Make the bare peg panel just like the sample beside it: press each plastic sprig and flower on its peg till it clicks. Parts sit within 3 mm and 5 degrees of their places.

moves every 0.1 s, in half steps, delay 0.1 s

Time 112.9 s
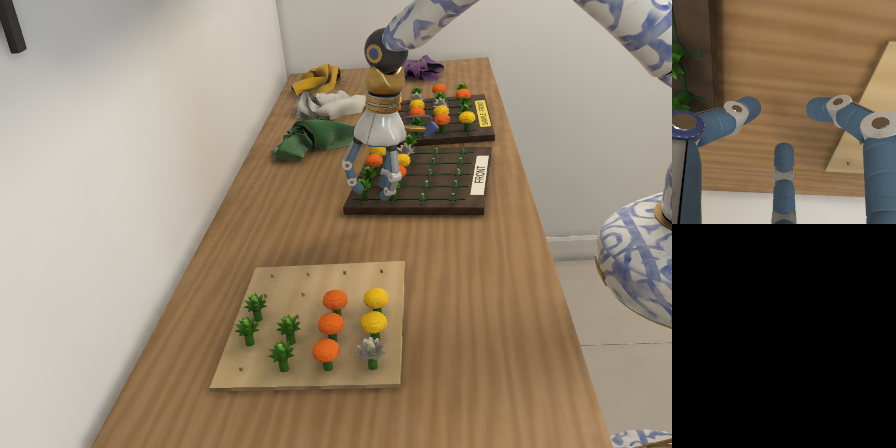C527 R502642549484599500451492413043t500470647i525515646m474515647e573538515

R470498395500496500500
R470500395500496502500
R470504395500496502500
R470506395498496502500
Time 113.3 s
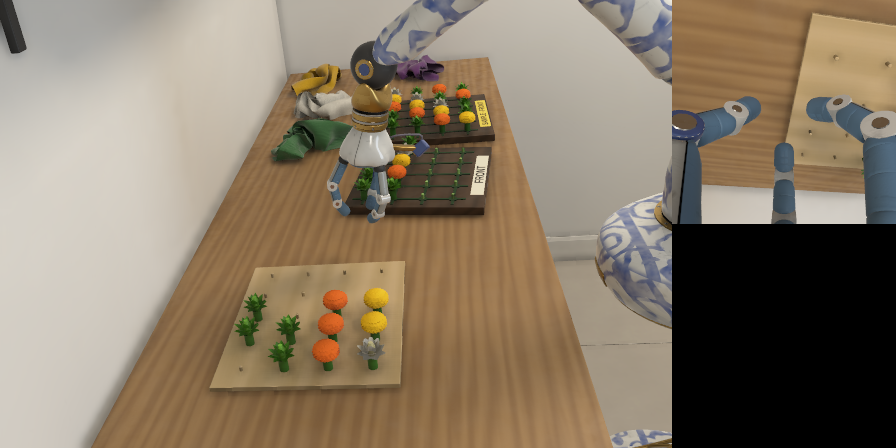C527 R496642527483599499453491412043t500470647i525515646m474515647e572537505

R470506395500494502500
R470506395
R472508396e486518447
R473512404498498500500e484520449
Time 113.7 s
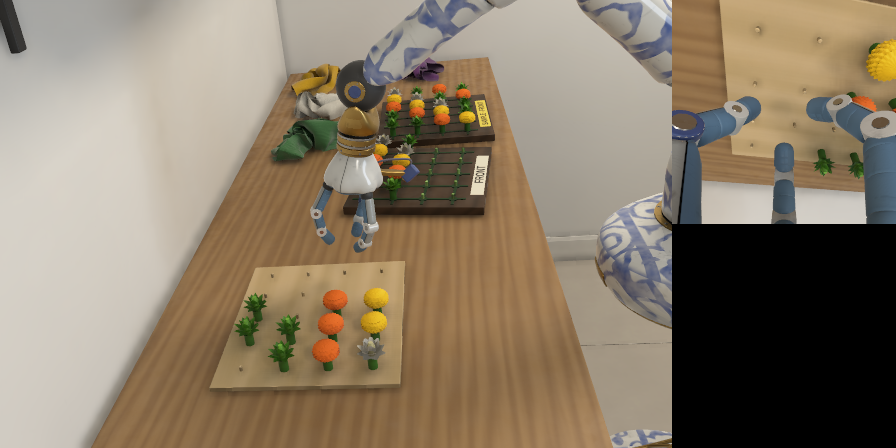C527 R489643505483598499456491411043t500470647i525515646m474515647e569540495

R474516414e483522457
R481520434
R489522459500498502500
R495516482
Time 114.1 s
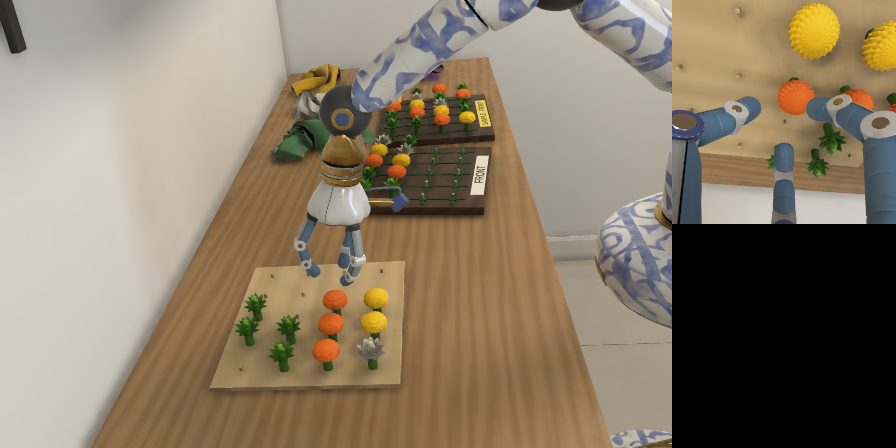C527 R485648491483598499457491410043t500470647i525515646m474515647e566544487

R498508494
hold
R500500500
hold
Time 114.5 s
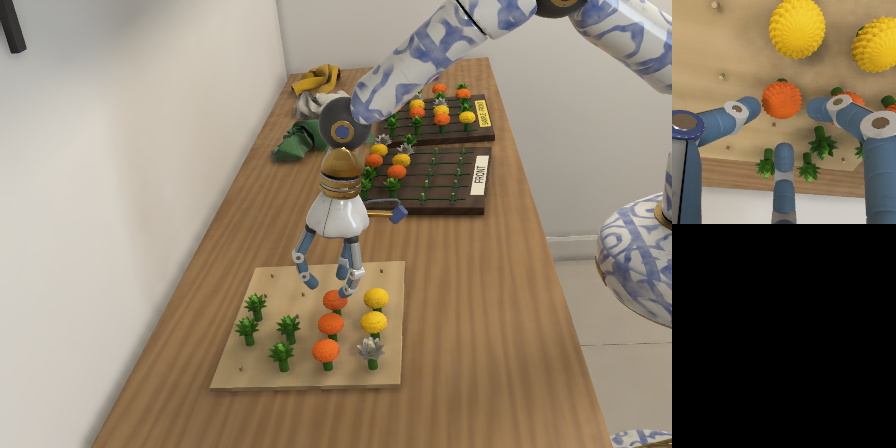C527 R485649490482598498457491410043t500470647i525515646m474515647e566545487

R500504502
R500512502
R500522502
R500528502
R500528502
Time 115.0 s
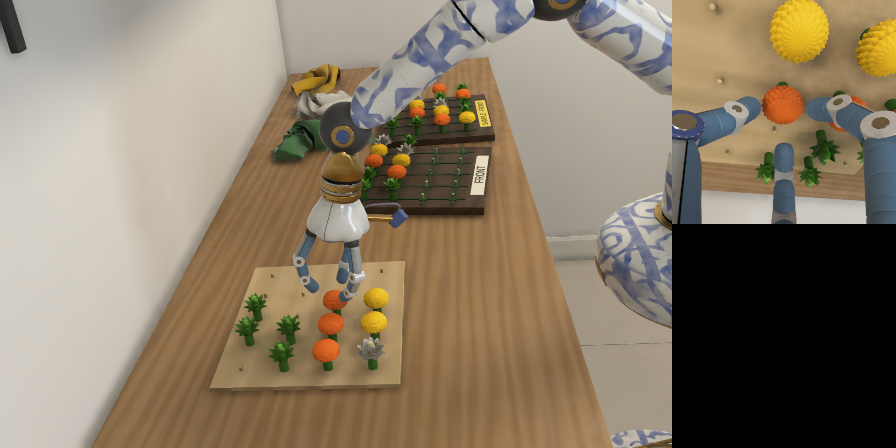C527 R485652490482598498457491410043t500470647i525515646m474515647e564547487

R502522500
R500512500
hold
hold
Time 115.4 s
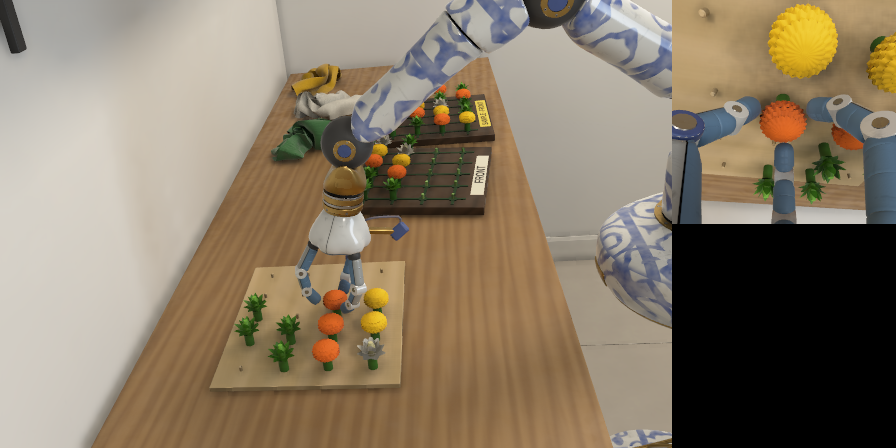C527 R485656490482598498457491410043t500470647i525515646m474515647e563548487

Rt500504500i498499501m503498500
Rt500506500i496498501m505497500
Rt500506500i496498500
Rt500506500i495497500m505497500
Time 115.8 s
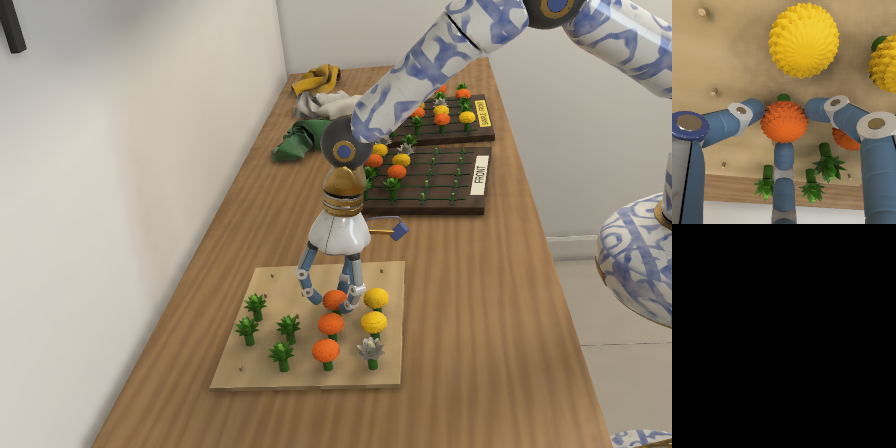C527 R485656490482598498457491410035t500476647i522513647m478513647e563548487

Rt500502499i498498499m502499499
Rt500505498i493496497m506496497
Rt500508496i489493495m511494495
Rt500510496i488493495m512493495
